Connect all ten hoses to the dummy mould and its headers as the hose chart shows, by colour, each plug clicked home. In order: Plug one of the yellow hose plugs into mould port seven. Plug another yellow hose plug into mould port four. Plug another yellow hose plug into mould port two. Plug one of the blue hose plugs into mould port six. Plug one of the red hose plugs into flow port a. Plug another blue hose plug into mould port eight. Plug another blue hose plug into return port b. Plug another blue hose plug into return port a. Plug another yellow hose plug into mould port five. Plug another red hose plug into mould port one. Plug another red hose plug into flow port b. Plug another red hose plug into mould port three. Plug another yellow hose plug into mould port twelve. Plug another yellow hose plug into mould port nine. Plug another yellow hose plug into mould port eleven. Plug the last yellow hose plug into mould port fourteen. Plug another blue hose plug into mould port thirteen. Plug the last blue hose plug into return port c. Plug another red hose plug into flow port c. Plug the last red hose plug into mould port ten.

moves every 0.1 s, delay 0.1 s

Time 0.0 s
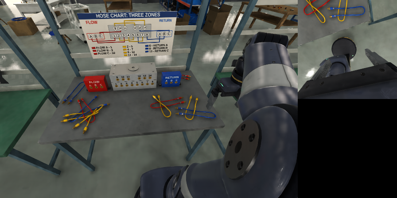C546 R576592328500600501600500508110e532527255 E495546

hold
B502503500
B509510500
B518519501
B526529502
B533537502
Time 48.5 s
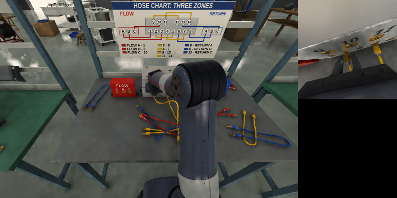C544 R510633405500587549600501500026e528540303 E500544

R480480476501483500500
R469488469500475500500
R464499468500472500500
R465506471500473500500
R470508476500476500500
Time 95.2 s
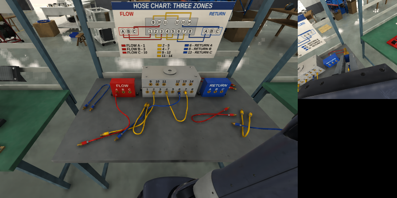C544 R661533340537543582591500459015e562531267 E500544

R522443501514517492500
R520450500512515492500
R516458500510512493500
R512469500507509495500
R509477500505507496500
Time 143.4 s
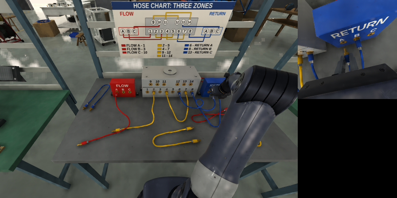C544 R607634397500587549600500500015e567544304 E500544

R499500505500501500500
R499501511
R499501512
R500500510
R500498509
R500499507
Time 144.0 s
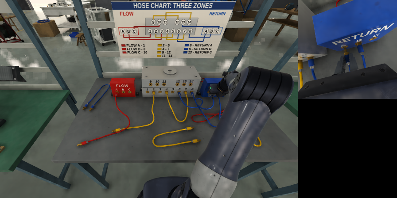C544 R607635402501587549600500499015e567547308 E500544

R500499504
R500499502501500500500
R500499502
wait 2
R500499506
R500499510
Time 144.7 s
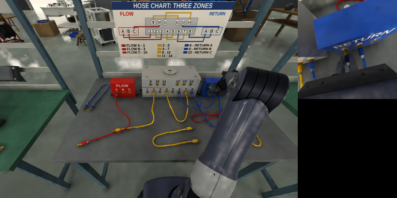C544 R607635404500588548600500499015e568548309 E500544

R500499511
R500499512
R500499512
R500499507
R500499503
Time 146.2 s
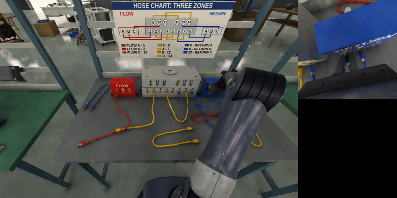C544 R607635406501587549600500499015e568548310 E500544

hold
hold
hold
R499495498
R498484493500501500500
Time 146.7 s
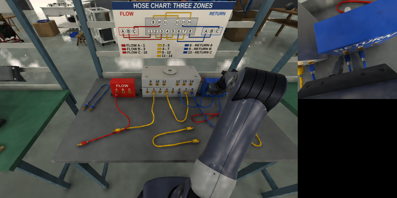C544 R607634405500587549600500499026e568548309 E500544

R491476487499503500500
R476474480498508500500
R461479475497513500500
R452488474497516500500
R448496474496518501500
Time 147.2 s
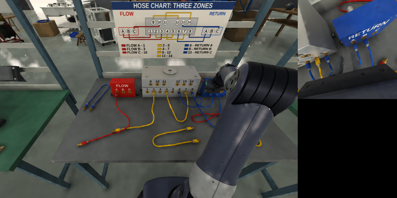C544 R592624395509589545598500482026e556537297 E500544

R447500474496518501500
R447501474496518501500
R447500475496518502500
R447500475496519502500
R448500474497519502500
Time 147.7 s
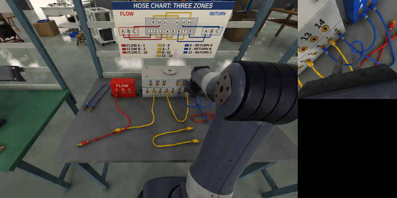C544 R563624382520592534587500450026e542532286 E500544

R447500474497518503500
R447500475497518503500
R447500475497518503500
R446500475497518503500
R446500475497519504500
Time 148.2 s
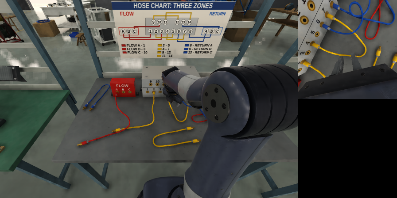C544 R534624368525594522566500425026e535530281 E500544

R445501475498519504500
R445503475498518504500
R445506476498518504500
R446509476498518505500
R448511477498517505500
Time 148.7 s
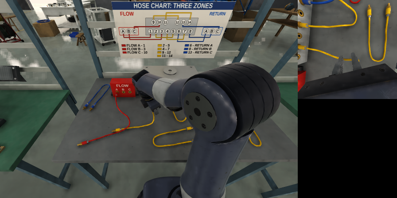C544 R504626355525596511537501407026e527531282 E500544

R452513479498516504500
R459513482499514504500
R466511485499511504500
R475508489499508503500
R484506493500506502500
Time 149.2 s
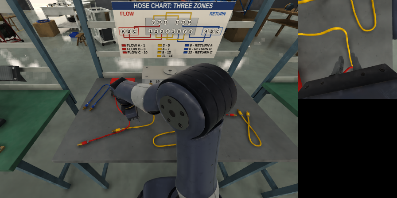C544 R484632346521598503514500401026e518534286 E500544

R493503497
hold
R500499500
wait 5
R502500500
hold
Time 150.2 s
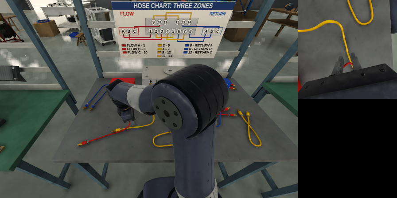C544 R481633345520598503512501401026e517534286 E500544

R502499500
hold
hold
R507507499500504500496
R512516500499507500500
R512523500499507500500
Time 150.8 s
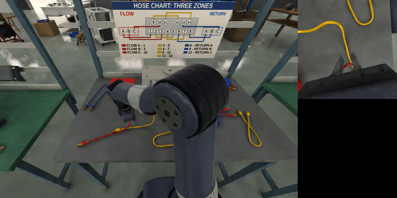C544 R483636345520598502508501400022e517535287 E500544

R509525500500505499500
R506520500
R502513500
R501506499500500501500
R501502499
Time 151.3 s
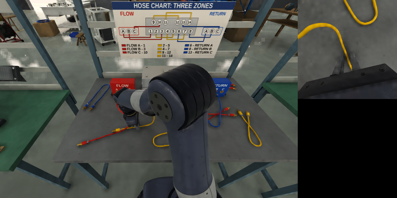C544 R486646345521598500502500400022e515537291 E500544

hold
R500499500500500500478
hold
hold
hold
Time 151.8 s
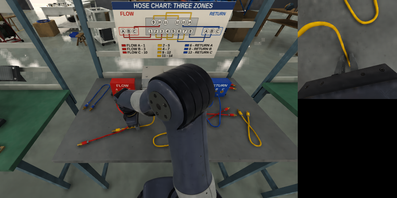C544 R486646345521598500502500400007e515537291 E500544

hold
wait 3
R506488498500496500500
R511477496500491500500
R520474492500481501500
R526477489500471501500
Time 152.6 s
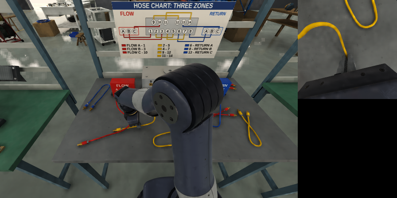C544 R489640344521598502512500401006e521533285 E500544

R526482487500467500500
R522489486500466499500
R518493486500465500500
R517495486499465500500
R515496487499466500500
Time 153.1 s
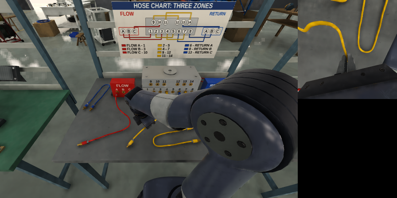C544 R501633338515598515568501427006e533528269 E500544

R514497488499465500500
R513498490499465500500
R513498493499465500500
R513498496499465500500
R513499498500465501500
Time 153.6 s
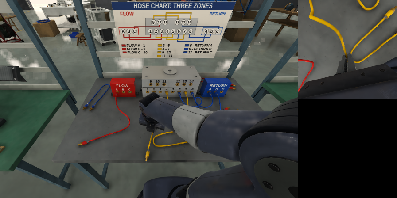C544 R508631332503598520599500483006e541528257 E500544

R512499501500465501500
R512499504499465500500
R512500506499465500500
R511500507500465500500
R509500508500465500500
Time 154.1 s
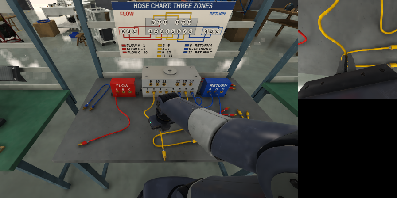C544 R515631334490598518588501547006e541528255 E500544

R507501509500465500500
R504503510500465500500
R500503511500465500500
R496504512500465500500
R494505513500465500500
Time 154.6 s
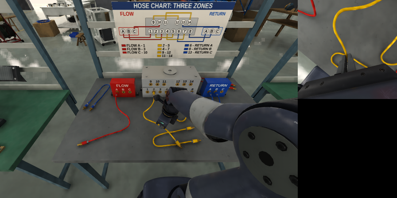C544 R516633340481598507536501593006e538528266 E500544

R491506514500464500500
R489507514500465501500
R488508514500465501500
R489509515501465501500
R490512514501467500500
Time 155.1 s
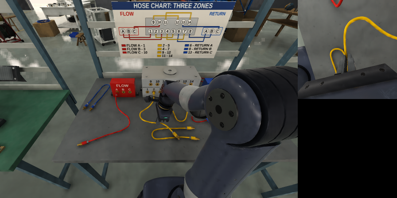C544 R511637347480598495477501597006e535531283 E500544

R491516512500470500500
R494518508500479501500
R497518504500489501500
R499511501501496500500
hold
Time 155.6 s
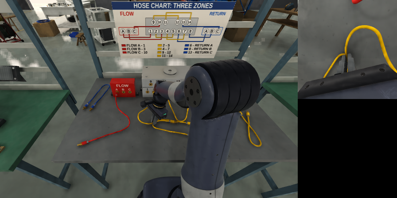C544 R508645352483598487441500581006e532535294 E500544

hold
hold
R500489500
R499474499
R495462499
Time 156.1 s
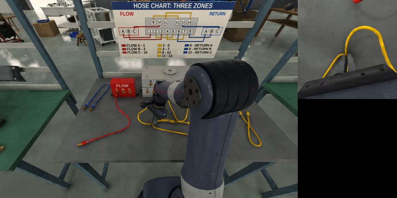C544 R507641352483598488441500581006e532533291 E500544

R491461500500499500500
R484481502500497500500
R480506503500495500500
R484526503
R493533501
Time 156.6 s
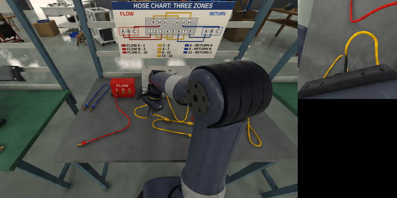C544 R500633353485598487437500578006e530534291 E500544

R499531500
R500523500500499500500
R500512499
hold
R501500499
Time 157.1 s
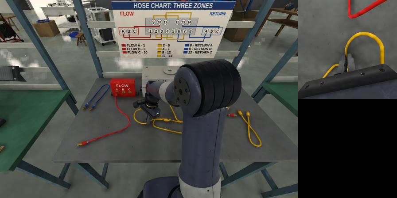C544 R499646353485598487437501578006e528536296 E500544

hold
hold
hold
R499491502500499500500
R497483506500498500500
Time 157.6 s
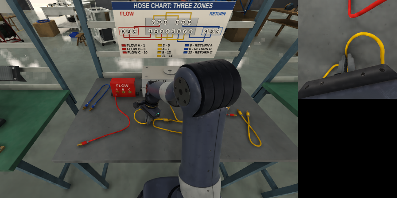C544 R499644354485598487437501577006e528536296 E500544

R493484516501495501500
R489490524501492501500
R490501525500491500500
R493509521500493500500
R497514513500496501500
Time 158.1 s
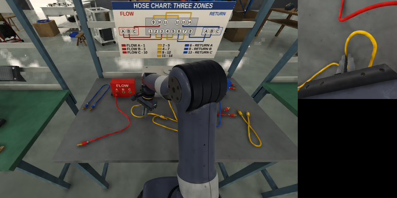C544 R494642364486598485428500569006e525540304 E500544

R499513505
R500508501
hold
hold
R501499499
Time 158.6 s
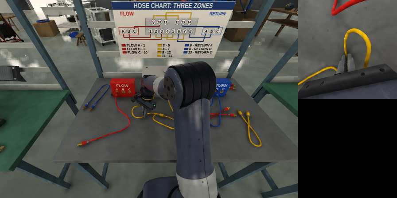C544 R494646366486598485427500568006e524542306 E500544

hold
hold
R501499499500500500512
hold
hold
hold
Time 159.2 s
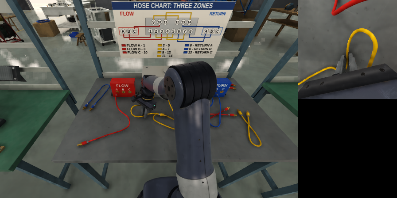C544 R494646366486598485427500568018e524542306 E500544

R500493500
R501481500500502500500
R502473500500511500514
R504474500499523501500
R506482501499530502500
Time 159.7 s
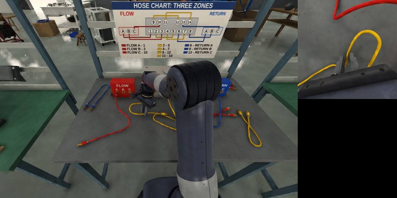C544 R494637366483598487440500580032e526539302 E500544

R507491502499533502500
R507497502499534503500
R506499502499534503500
R507498503500534503500
R507498503500534502500
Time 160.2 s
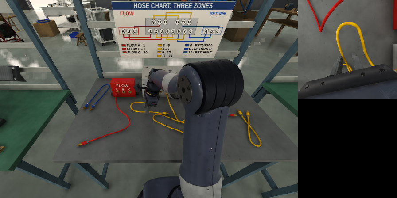C544 R497634368474597498492500600032e531536296 E500544

R508498503501535502500
R508499504501534502500
R509499504501534503500
R509499503502534502500
R509498503502534502500
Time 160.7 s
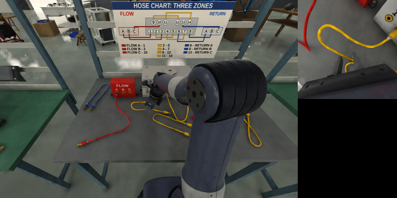C544 R502634370475595519560500580032e533533288 E500544

R509498503502534502500
R510498503502535501500
R510499503503535501500
R510498504503534501500
R512498503503534500500
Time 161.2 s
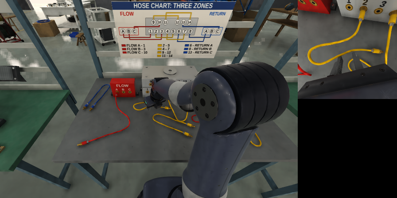C544 R507633372488593534594500535032e533531283 E500544

R512498502503535500500
R512498502504535500500
R512499502504535499500
R512499501503535499500
R511498500503535499500
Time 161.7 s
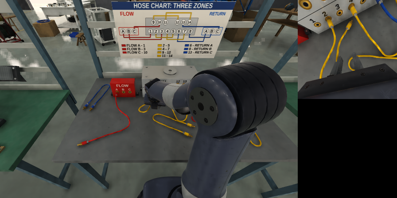C544 R512632373512591539596499472032e530532284 E500544

R512498499503535499500
R512498499503535498500
R511498499502535498500
R510498499502534498500
R510498498502533497500
